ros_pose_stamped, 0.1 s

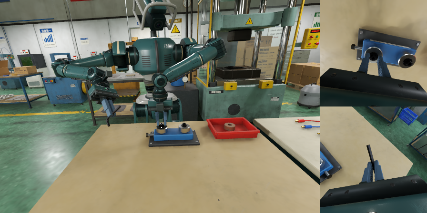R 500 -236 206, 70 30 -65, 65 -65 40, 7. L 401 -28 94, -1 0 -100, 20 98 0, 24. Base. Camera 1091 -116 434, -93 11 -34, 14 99 -5
right_pose: {position: {x: 0.4997, y: -0.2361, z: 0.2058}, orientation: {x: 0.805, y: 0.418, z: 0.419, w: 0.030}}
right_gripper: {position: 0.0070}
left_pose: {position: {x: 0.4006, y: -0.0281, z: 0.0941}, orientation: {x: -0.099, y: -0.995, z: 0.000, w: 0.003}}
left_gripper: {position: 0.0240}
base: {forward: 0.0000, left: 0.0000, turn_left: 0.000}

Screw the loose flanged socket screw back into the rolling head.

right_pose: {position: {x: 0.4996, y: -0.2361, z: 0.2061}, orientation: {x: 0.805, y: 0.418, z: 0.420, w: 0.031}}
right_gripper: {position: 0.0000}
left_pose: {position: {x: 0.4005, y: -0.0281, z: 0.0941}, orientation: {x: 0.132, y: -0.991, z: -0.003, w: 0.005}}
base: {forward: -0.0001, left: 0.0000, turn_left: 0.000}
